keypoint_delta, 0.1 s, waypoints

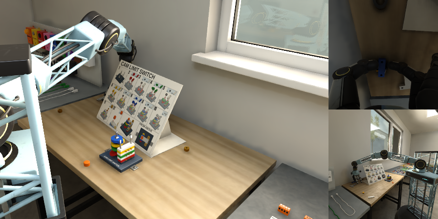R -183 618 1437, 0 100 0, -76 0 -65, 21, tips 0 -24 158, 30 125 157, 0 21 160, -30 125 157. Camera 636, 1 43 90, 100 -3 0

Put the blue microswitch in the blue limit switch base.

R500507499493501496506501506t500505500i500500500m500495500r500500500
